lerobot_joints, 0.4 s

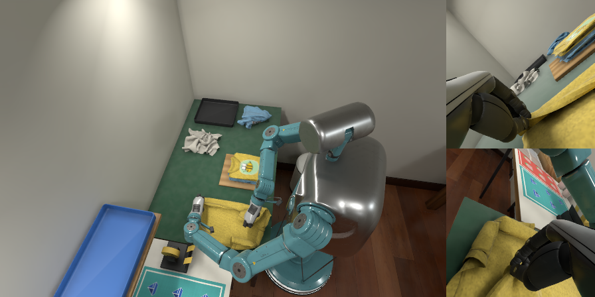R joints 65 3 -99 105 35 -58 36, 287 155 38, 0 0 -100, 26 96 0, 0, tips 16 45 121, 20 55 124, 4 52 122. L joints 40 30 -36 63 114 -53 -87, 561 151 28, 21 -50 -84, -33 77 -54, 0, tips 12 -46 121, 20 -54 124, 4 -55 125. Torso joints 298. Base. Camera 164 594 1195, 30 -54 -78, -90 -43 -5
{"right_j1.pos": 65.5, "right_j2.pos": 2.7, "right_j3.pos": -98.6, "right_j4.pos": 104.7, "right_j5.pos": 35.4, "right_j6.pos": -57.8, "right_j7.pos": 36.3, "right_grip.pos": 0, "right_thumb_x.pos": 16.0, "right_thumb_y.pos": 45.4, "right_thumb_z.pos": 121.2, "right_index_x.pos": 20.3, "right_index_y.pos": 54.7, "right_index_z.pos": 124.4, "right_middle_x.pos": 4.3, "right_middle_y.pos": 52.0, "right_middle_z.pos": 122.4, "left_j1.pos": 40.1, "left_j2.pos": 30.3, "left_j3.pos": -36.0, "left_j4.pos": 63.2, "left_j5.pos": 113.9, "left_j6.pos": -53.0, "left_j7.pos": -86.7, "left_grip.pos": 0, "left_thumb_x.pos": 12.1, "left_thumb_y.pos": -45.8, "left_thumb_z.pos": 121.3, "left_index_x.pos": 20.0, "left_index_y.pos": -53.7, "left_index_z.pos": 124.2, "left_middle_x.pos": 3.8, "left_middle_y.pos": -55.0, "left_middle_z.pos": 124.8, "t1.pos": 297.9, "forward.pos": 0.0, "left.pos": 0.0, "turn_left.pos": 0.0}

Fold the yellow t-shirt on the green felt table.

{"right_j1.pos": 65.6, "right_j2.pos": 1.0, "right_j3.pos": -99.3, "right_j4.pos": 102.4, "right_j5.pos": 37.0, "right_j6.pos": -55.9, "right_j7.pos": 33.7, "right_grip.pos": 0, "right_thumb_x.pos": 19.3, "right_thumb_y.pos": 69.9, "right_thumb_z.pos": 107.9, "right_index_x.pos": 19.8, "right_index_y.pos": 34.3, "right_index_z.pos": 114.9, "right_middle_x.pos": 4.7, "right_middle_y.pos": 46.1, "right_middle_z.pos": 119.3, "left_j1.pos": 39.7, "left_j2.pos": 30.2, "left_j3.pos": -34.6, "left_j4.pos": 61.5, "left_j5.pos": 115.4, "left_j6.pos": -55.0, "left_j7.pos": -89.1, "left_grip.pos": 0, "left_thumb_x.pos": 19.4, "left_thumb_y.pos": -71.9, "left_thumb_z.pos": 107.1, "left_index_x.pos": 19.4, "left_index_y.pos": -33.3, "left_index_z.pos": 114.2, "left_middle_x.pos": 4.9, "left_middle_y.pos": -43.5, "left_middle_z.pos": 119.1, "t1.pos": 297.9, "forward.pos": 0.0, "left.pos": 0.0, "turn_left.pos": 0.0}
